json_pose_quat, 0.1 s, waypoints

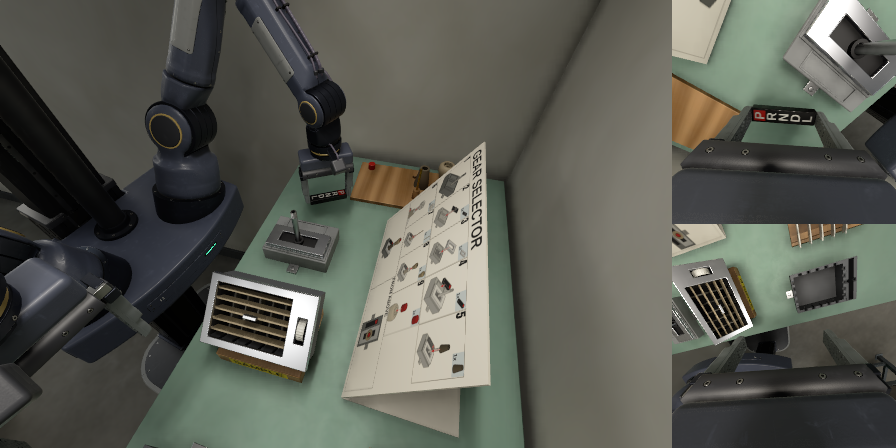R 380 -219 284, 0 0 -100, 0 -100 0, 110. L 363 287 88, 0 1 -100, -76 -65 0, 89. Base. Camera 632 -181 592, -31 58 -75, 89 45 -2
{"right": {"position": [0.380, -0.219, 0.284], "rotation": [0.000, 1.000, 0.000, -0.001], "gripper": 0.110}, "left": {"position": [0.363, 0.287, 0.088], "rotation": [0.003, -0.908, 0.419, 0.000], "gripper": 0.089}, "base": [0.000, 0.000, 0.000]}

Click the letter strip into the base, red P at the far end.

{"right": {"position": [0.380, -0.220, 0.284]}, "left": {"position": [0.354, 0.238, 0.088], "rotation": [0.001, -0.827, 0.563, 0.002], "gripper": 0.079}}
